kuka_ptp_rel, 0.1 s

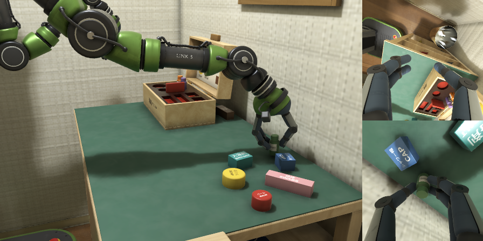R joints 13 39 45 -21 -38 -139, 770 -395 43, 21 4 -98, -76 63 -14, 18, tips 0 -19 145, 12 17 147, -12 15 147. L joints 8 -2 133 -6 -91 -173, 458 281 192, 0 0 -100, 96 29 0, 45, tips 0 32 145, 12 -31 146, -12 -31 146. Torso joints 634. Base. Camera 263 -1071 397, 32 88 -34, 94 -34 0

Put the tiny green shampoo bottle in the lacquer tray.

R: PTP_REL {A1 -0.07, A2 -0.65, A3 2.25, A4 0.51, A5 -1.53, A6 -0.68}
R: GRIP(3.3)
